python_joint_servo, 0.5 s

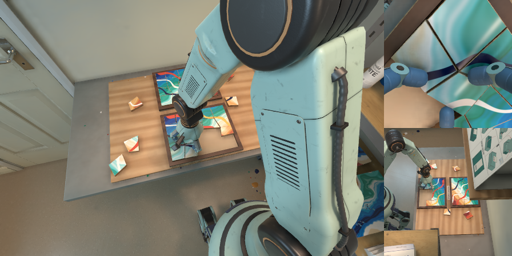R joints -20 24 128 -7 20 10, 334 132 37, 0 1 -100, 96 29 0, 50, tips 0 -33 136, 29 15 137, -30 16 138. Torso joints 273. Base. Camera 36 195 685, 47 -11 -87, -23 -97 0
arm.servo_j([-0.349, 0.414, 2.240, -0.123, 0.356, 0.172])
arm.gripper.move(0.050)
arm.move_thumb(0.000, -0.033, 0.136)
arm.move_index(0.029, 0.015, 0.137)
arm.move_middle(-0.030, 0.016, 0.138)
torso.move(0.273)
base.move(0.000, 0.000, 0.000)

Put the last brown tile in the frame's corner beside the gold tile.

arm.servo_j([-0.351, 0.385, 2.239, -0.119, 0.386, 0.169])
arm.gripper.move(0.057)
arm.move_thumb(0.000, -0.036, 0.137)
arm.move_index(0.032, 0.019, 0.138)
arm.move_middle(-0.032, 0.018, 0.138)
